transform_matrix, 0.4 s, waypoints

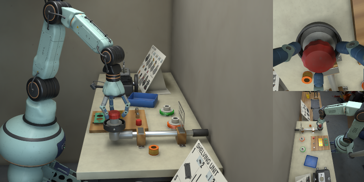R 327 -209 144, -1 0 -100, 68 73 0, 64, tips 0 -40 146, 35 20 147, -34 20 146. Base. Camera 452 -1462 673, -2 95 -32, 100 2 -1
matrix: -0.734 0.679 -0.005 0.327 0.679 0.734 0.000 -0.209 0.003 -0.004 -1.000 0.144; gripper: 0.064; thumb: 0.000 -0.040 0.146; index: 0.035 0.020 0.147; middle: -0.034 0.020 0.146
base: 0.000 0.000 0.000

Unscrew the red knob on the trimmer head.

matrix: 0.059 0.998 -0.003 0.327 0.998 -0.059 0.001 -0.209 0.001 -0.003 -1.000 0.143; middle: -0.035 0.021 0.146
